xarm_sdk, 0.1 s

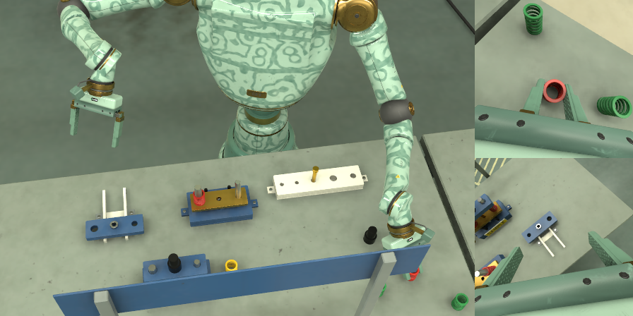R 454 -375 263, 56 -7 -82, -13 -99 0, 110. L 551 504 29, 48 41 -78, 64 -77 0, 31. Base. Camera 1324 185 1528, -57 -12 -82, -20 98 0
right.set_servo_cartesian([453.7, -375.2, 263.1, 180.0, -34.7, -7.5])
right.set_gripper_position(850)
left.set_servo_cartesian([550.6, 504.4, 29.3, -179.9, -39.1, 39.9])
left.set_gripper_position(241)
base.move(0.0, 0.0, 0.0)

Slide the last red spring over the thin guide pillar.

left.set_servo_cartesian([549.9, 500.7, 35.0, -179.9, -39.1, 39.1])
left.set_gripper_position(164)
